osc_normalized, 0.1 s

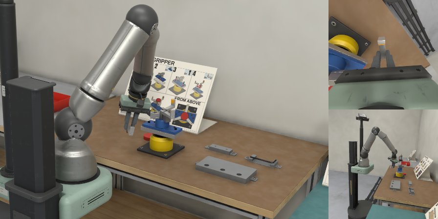R 451 88 957, -2 24 -97, -74 65 17, 15. Base. Camera -1106 -1050 1691, 80 50 -32, 55 -84 4

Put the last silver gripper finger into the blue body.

[0.035, -0.025, 0.062, -0.031, 0.041, -0.192, 1.00, 0.000, 0.000, 0.000]
